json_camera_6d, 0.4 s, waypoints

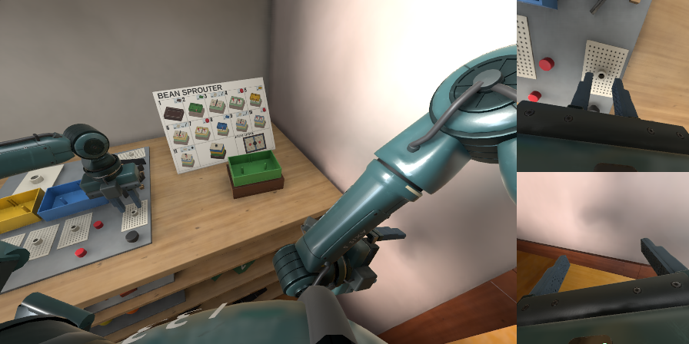R 249 171 401, 91 8 40, 24 -90 -37, 110. L -355 92 551, 0 74 67, 92 -26 29, 30. Base. Camera 488, 0 -74 -67
{"right": {"position": [0.249, 0.171, 0.401], "rotation": [-0.332, -0.432, 0.839, 0.240, -0.899, -0.368], "gripper": 0.110}, "left": {"position": [-0.355, 0.092, 0.551], "rotation": [-0.388, -0.617, 0.685, 0.922, -0.258, 0.290], "gripper": 0.030}, "base": [0.000, 0.000, 0.000]}

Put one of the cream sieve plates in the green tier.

{"right": {"position": [0.249, 0.171, 0.401], "rotation": [-0.332, -0.432, 0.839, 0.240, -0.899, -0.368], "gripper": 0.110}, "left": {"position": [-0.356, 0.113, 0.568], "rotation": [-0.385, -0.615, 0.688, 0.923, -0.254, 0.290], "gripper": 0.030}, "base": [0.000, 0.000, 0.000]}
